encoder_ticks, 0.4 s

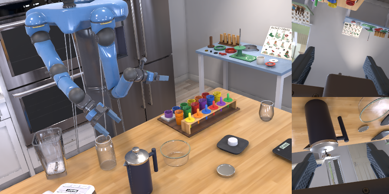R joints -42 65 28 34 -57 -39, 605 392 285, 12 73 -67, -95 27 12, 94. L joints 44 -4 139 -78 -109 -128, 113 536 327, -71 61 -36, -63 -77 -6, 94. Torso joints 826. Base. Camera 1778 921 1049, -86 -25 -44, -23 97 -11
1573,2790,2364,2430,1400,1607,94,2551,2004,3630,1161,813,591,94,826,0,0,2048

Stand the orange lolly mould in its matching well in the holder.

1574,2810,2318,2439,1420,1591,94,2548,2006,3625,1160,812,592,94,826,-7,-35,2163
